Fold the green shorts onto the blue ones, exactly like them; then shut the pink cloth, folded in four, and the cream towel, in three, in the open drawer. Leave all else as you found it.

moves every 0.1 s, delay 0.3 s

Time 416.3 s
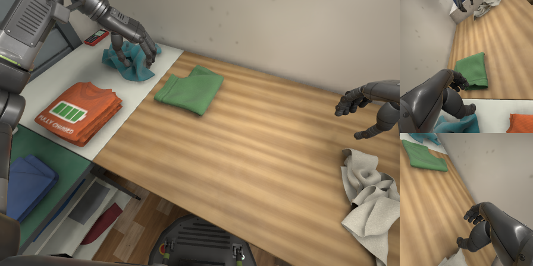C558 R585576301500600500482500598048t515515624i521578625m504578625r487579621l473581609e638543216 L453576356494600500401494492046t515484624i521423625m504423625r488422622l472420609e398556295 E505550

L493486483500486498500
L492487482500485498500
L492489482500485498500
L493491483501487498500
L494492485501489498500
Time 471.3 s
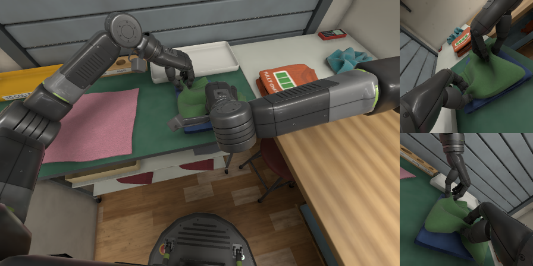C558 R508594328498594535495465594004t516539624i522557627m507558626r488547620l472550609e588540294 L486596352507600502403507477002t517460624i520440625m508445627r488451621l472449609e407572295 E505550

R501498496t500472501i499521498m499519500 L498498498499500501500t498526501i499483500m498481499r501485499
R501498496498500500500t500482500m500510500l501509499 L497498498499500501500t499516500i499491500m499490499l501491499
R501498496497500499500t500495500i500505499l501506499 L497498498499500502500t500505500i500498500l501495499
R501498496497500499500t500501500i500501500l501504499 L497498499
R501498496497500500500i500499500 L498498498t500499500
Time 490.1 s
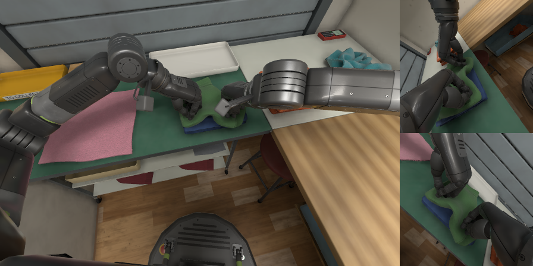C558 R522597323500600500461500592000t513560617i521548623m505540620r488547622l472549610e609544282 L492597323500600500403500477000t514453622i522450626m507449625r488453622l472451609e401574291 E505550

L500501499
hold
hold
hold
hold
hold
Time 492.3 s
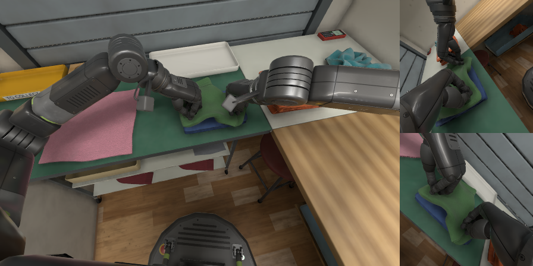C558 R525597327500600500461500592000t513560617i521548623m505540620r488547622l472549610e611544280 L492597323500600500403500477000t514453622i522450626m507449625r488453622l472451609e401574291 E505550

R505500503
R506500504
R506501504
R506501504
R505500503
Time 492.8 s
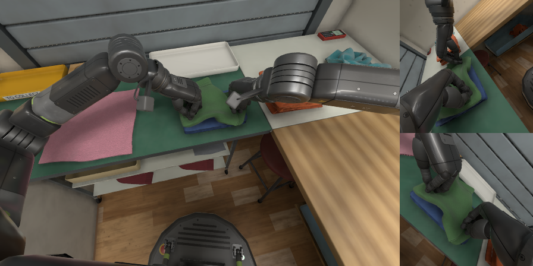C558 R528598328500600500461500592000t513560617i521548623m505540620r488547622l472549610e612544279 L492597323500600500403500477000t514453622i522450626m507449625r488453622l472451609e401574291 E505550

R505500503
R504500503
hold
hold
hold
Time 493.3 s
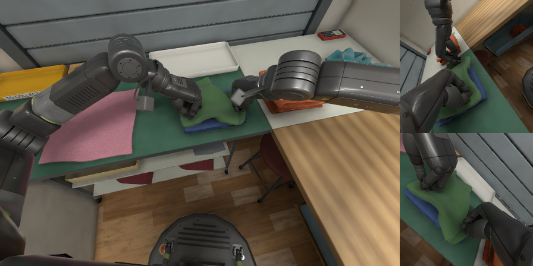C558 R530598330500600500461500592000t513560617i521548623m505540620r488547622l472549610e613544278 L492597323500600500403500477000t514453622i522450626m507449625r488453622l472451609e401574291 E505550

R500497499t507521485i498483491m501497499
R499496499501501500500t505506495i499494496m500506502r499508501l499506501
R499492498502502501500t503478506i500513502m498522505r498518502l498518501
R499490497502503501500t502465507i500523502m499532505r499525500l499525500
R499487497502504501500t501459508i501519502m499530506r501517499l501518499
R498486496503505501500t501462510i501521503m498530509l501509499
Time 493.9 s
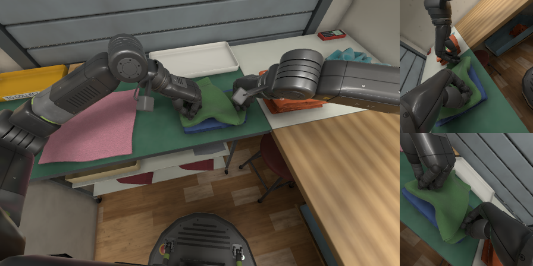C558 R530597330500600500461500592000t514560616i521549623m505540620r487551622l472553610e613544278 L492597323500600500403500477000t514453622i522450626m507449625r488453622l472451609e401574291 E505550

R497487495503506501500t500460511i501523504m498528510r501506499l501506499
R497489494503507501500m499526510
R497492493503508501500m499526511
R497494491503509501500i498505501m501511503
R497495489502510500500
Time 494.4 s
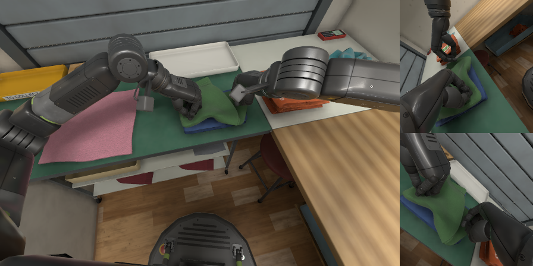C558 R529592329499600505469495595001t516544619i523564624m504556619r488574622l472576609e613542278 L492597323500600500403500477000t514453622i522450626m507449625r488453622l472451609e401574291 E505550

R496495488502510500500
R495495489503510500500m500501500
R495497489503510500500
R495499491503509500500
R495502492502508500500
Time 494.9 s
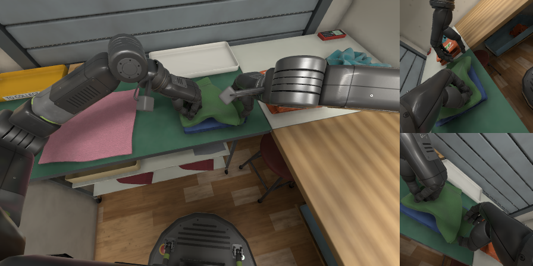C558 R528589325499600509484491598042t515518625i521575626m504575626r488576621l472578609e610542280 L492597323500600500403500477000t514453622i522450626m507449625r488453622l472451609e401574291 E505550

R496505494502506500500
R496507495501505500500
R497507497501503500500
R498505498
hold
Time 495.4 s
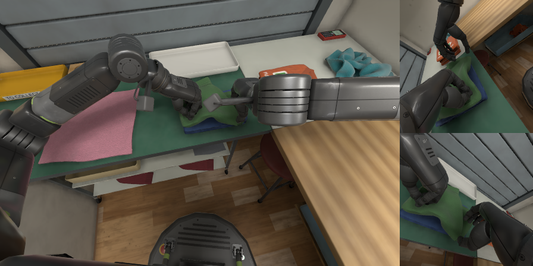C558 R526590322500599514497486599042t515518625i521575626m504575625r488576621l472578609e606543284 L492597323500600500403500477000t514453622i522450626m507449625r488453622l472451609e401574291 E505550

hold
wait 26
R500500499501501500500
R500501499
R500503498502500500500
R500504498502500500500
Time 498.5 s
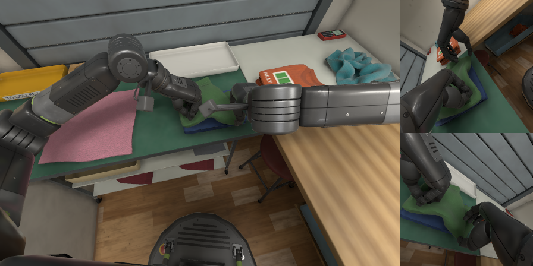C558 R525592321500599514499486599042t515518625i521575626m504575625r488576621l472578609e605544285 L492597323500600500403500477000t514453622i522450626m507449625r488453622l472451609e401574291 E505550

R499505498503500500500
R499506498504500500500
R499507497504500501500
R500507497504500501500
R500506497504501500500
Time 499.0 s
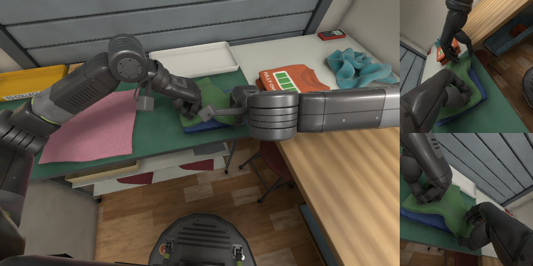C558 R525594321500598517499483598042t515518625i521575626m504575625r488576621l472578609e604546285 L492597323500600500403500477000t514453622i522450626m507449625r488453622l472451609e401574291 E505550

R500505498
R499503498502500500500
R500502499
R500501499501500500500
hold
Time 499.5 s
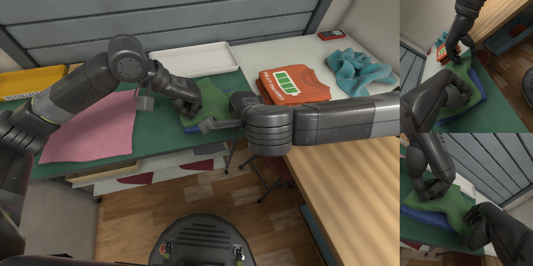C558 R525598320500597523500477597042t515518625i521575626m504575625r488576621l472578609e604549286 L492597323500600500403500477000t514453622i522450626m507449625r488453622l472451609e401574291 E505550

hold
hold
R500499500t500503500i500496500m500497500r500498500l500497500
Rt500506500i500494500m500495500r500495500l500494500
R500499501i500494500m500495500
R500499501t500505500i500493500m500495500r500496500l500495500
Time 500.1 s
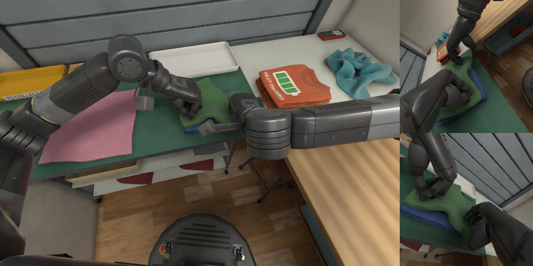C558 R525598320500597524500476597041t515518625i521575626m504575625r488576621l472577609e604549286 L492597323500600500403500477000t514453622i522450626m507449625r488453622l472451609e401574291 E505550

R500499501t500505500i500493500m500495500r500496500l501495500
Rt500505500i500492500m500495500r500496500l501495500
R500500500t500505500i500492499m500494500r500496500l500495500
R500500501t500505500i500491499m500494500r500496500l500495500
Rt500506500i500491499m500494500r500496500l500495500
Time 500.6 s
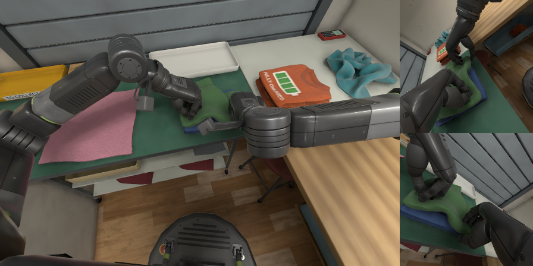C558 R525598321500597524500476597027t515525625i521568626m504568626r488569621l472569609e604549286 L492597323500600500403500477000t514453622i522450626m507449625r488453622l472451609e401574291 E505550

R500500501t500506499i500492499m500494499r500496500l500495500
Rt500508499i500497499m500494499r500496500l500495500
R501501501t500508499m500494499r500496500l500495500
Rt500502500m500494500r500496500l500495500
R501501501m500494499r500496500l500495500
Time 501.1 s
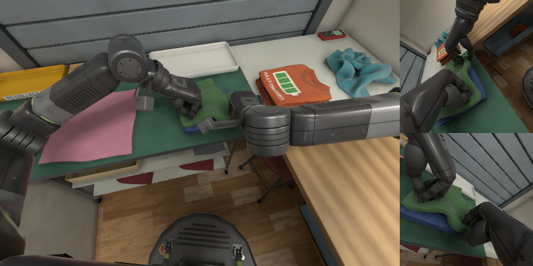C558 R525598322500597524500476597016t515530625i522561626m504560626r488563621l472561609e604549286 L492597323500600500403500477000t514452622i522450626m507449625r488453622l472451609e401574291 E505550

R501501501t499500499m500493499r500496500l500495500
R501501501t499505499i500498500m500498499r500495500l500497500
Rt501522493i499491497m500494497r500494500
R501501500t503537484i499483493m501490495
Rt505544475i498477489m501487493
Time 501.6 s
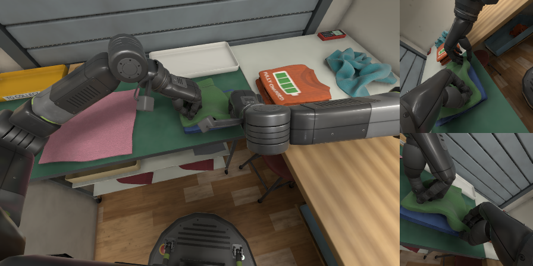C558 R525598323500597524500476597012t516530625i521559626m504555626r488556621l472553609e604549286 L492597323500600500403500477000t514452622i522450626m507449625r488453622l472451609e401574291 E505550

hold
Rm501486493r500499500
Rt505540476i496477489m501485493r500498500l500499500
hold
Ri496476489
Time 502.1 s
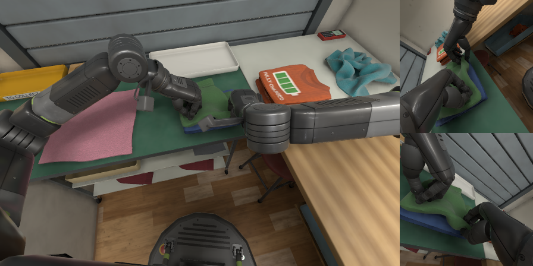C558 R525597323500597524500476597002t516539623i524557625m504555626r488551621l472553609e604549286 L492597323500600500403500477000t514453622i522450626m507449625r488453622l472451609e401574291 E505550

Rt506540476r500499500l501499500
R500501499500500500500m504485493
R501501500500499500500t506541475i498475488l500499500
R501500500500498500500r500499500l500499500
R502498501501497500500
R503497502501496500500
R504496503502495500500
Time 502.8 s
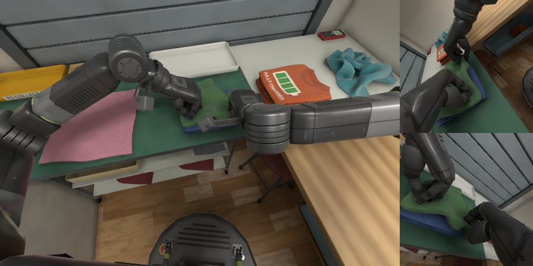C558 R525597323499597525499475597002t515539623i520558625m502554626r488549621l472551609e605549285 L492597323500600500403500477000t514452622i522450626m507449625r488453622l472451609e401574291 E505550

R504495504502495500500
R505495503502494500500
R505495504502494500500m503484492
R506495504502494500500
R506495504501494501500 Lt507465477
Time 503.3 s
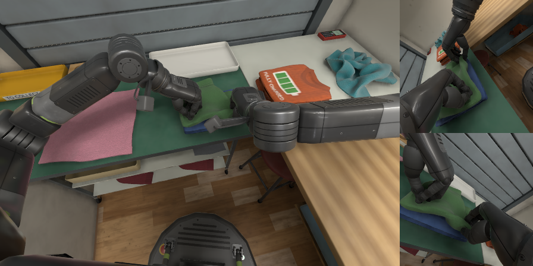C558 R526596324498596527491473596002t515539623i520558625m502555626r488548621l472551609e608548282 L492597323500600500403500477000t514452622i522450626m507449625r488453622l472451609e401574291 E505550

R506496503501495501500
R507496504501495500500t503541475
R508497504501494500500 Lm498512494
R509497504501494500500
R508498503501495501500
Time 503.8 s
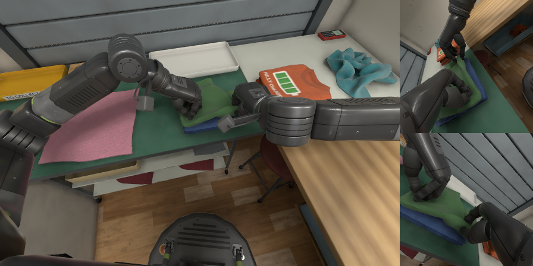C558 R528594326494596529482471594002t519539623i521557626m509555627r488548621l472551609e614546277 L492597323500600500403500477000t514452622i522450626m507449625r488453622l472451609e401574291 E505550

R506498503 Li496526486
R505499502501498500500i499474488
R503499501
Lt509466478m503512494
Rt503541475
